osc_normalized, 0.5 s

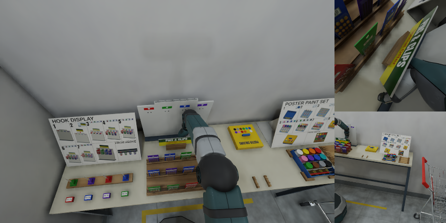R 142 632 36, 60 -6 -80, -79 16 -60, 60, tips 15 9 124, 21 84 125, 4 84 125. Base. Head 83 52. Camera -51 248 825, 8 62 -78, 99 -12 0

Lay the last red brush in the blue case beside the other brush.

[0.488, -0.041, -0.004, 0.000, -0.010, -0.001, -0.26, 0.000, 0.000, 0.000, 0.000, 0.000, 0.000, 0.000, 0.000, 0.000, 0.000, 0.000, 0.000, 0.000, 0.000]
